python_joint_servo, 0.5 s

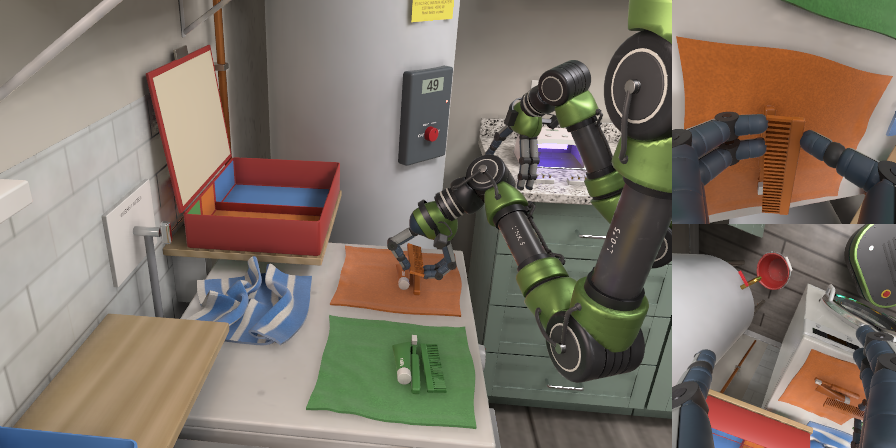R joints -7 7 141 -23 -100 -157, 483 -215 193, 21 1 -98, -87 47 -18, 126, tips 0 -75 146, 12 74 147, -12 74 147. L joints -31 0 119 -49 -92 -124, 486 115 54, 20 15 -97, 75 61 25, 26, tips 0 22 129, 12 -21 130, -12 -21 130. Torso joints 605. Base. Camera -85 963 628, 62 -67 -42, -73 -68 1
right.servo_j([-0.125, 0.116, 2.465, -0.394, -1.749, -2.734])
right.gripper.move(0.126)
right.move_thumb(0.000, -0.075, 0.146)
right.move_index(0.012, 0.074, 0.147)
right.move_middle(-0.012, 0.074, 0.147)
left.servo_j([-0.535, 0.000, 2.071, -0.864, -1.598, -2.167])
left.gripper.move(0.026)
left.move_thumb(0.000, 0.022, 0.129)
left.move_index(0.012, -0.021, 0.130)
left.move_middle(-0.012, -0.021, 0.130)
torso.move(0.605)
base.move(0.000, 0.000, 0.000)

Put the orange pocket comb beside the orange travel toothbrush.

right.servo_j([-0.124, 0.116, 2.465, -0.393, -1.749, -2.734])
left.servo_j([-0.584, 0.009, 2.043, -0.876, -1.585, -2.156])
left.gripper.move(0.011)
left.move_thumb(0.000, 0.018, 0.127)
left.move_index(0.012, -0.018, 0.129)
left.move_middle(-0.012, -0.018, 0.129)
